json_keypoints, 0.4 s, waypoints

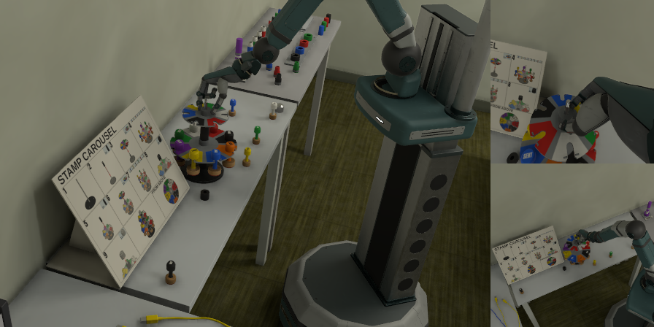R 623 -79 219, 38 35 -86, 70 -71 2, 16, tips 15 23 125, 15 65 126, 7 44 63. Base. Camera 1073 1408 1071, -31 -77 -55, -95 31 9
{"arm": {"points": [577.4, -121.6, 322.2, 609.9, -66.3, 219.2, 635.4, -92.2, 219.8], "thumb": [15.0, 23.2, 124.7], "index": [15.0, 64.6, 126.2], "middle": [6.6, 44.3, 62.9]}, "base": [0.0, 0.0, 0.000]}

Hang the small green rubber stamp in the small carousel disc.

{"arm": {"points": [569.1, -128.8, 342.2, 599.3, -71.1, 238.9, 630.8, -104.0, 239.8], "thumb": [14.9, 18.8, 124.7], "index": [15.0, 74.2, 125.5], "middle": [6.6, 42.3, 72.0]}, "base": [-0.1, 0.0, 0.000]}
